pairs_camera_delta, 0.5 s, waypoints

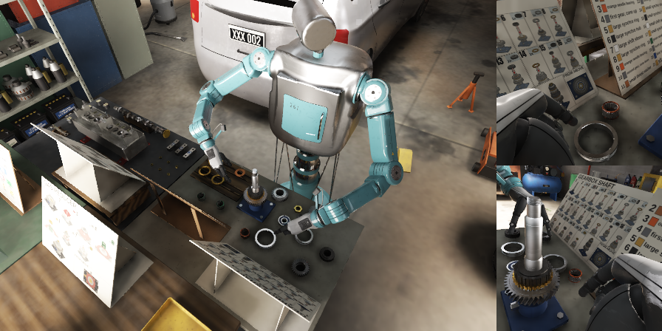R -82 28 1271, 54 57 63, 2 73 -68, 52, tips 15 1 124, 15 93 125, 6 43 74. L 152 232 1144, -27 23 93, 83 -44 35, 67, tips 15 10 124, 16 -102 125, 7 -44 74. Base. Camera 1105, -4 -67 -74

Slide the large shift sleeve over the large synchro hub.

R: position x=-61 y=-56 z=+84 rotation rx=-0.2 ry=-5.8 rz=-6.4 grip=-1 thumb thumb_x=+0 thumb_y=-1 thumb_z=+0 index index_x=+0 index_y=+0 index_z=+0 middle middle_x=+0 middle_y=+0 middle_z=-1 | L: position x=-53 y=+28 z=+23 rotation rx=-0.3 ry=+1.4 rz=+1.3 grip=-1 thumb thumb_x=+0 thumb_y=+0 thumb_z=+0 index index_x=+0 index_y=+0 index_z=+0 middle middle_x=+0 middle_y=+0 middle_z=+1 | base forward=+0 left=+0 turn_left=+0.0
